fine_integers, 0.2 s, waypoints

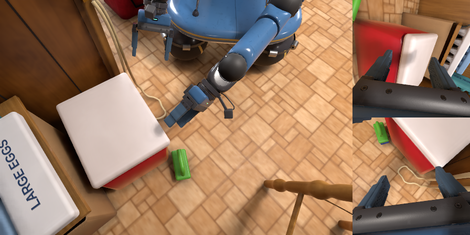R 407 -304 324, 57 -11 -82, 8 -98 19, 94. L 622 -205 285, 56 -64 -52, 34 -40 85, 75. Camera 849 -199 857, -39 -1 -92, -7 100 2
40688,-30388,32399,28460,2046,8740,9356,62219,-20470,28475,20154,7475,4296,7454

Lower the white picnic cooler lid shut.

done
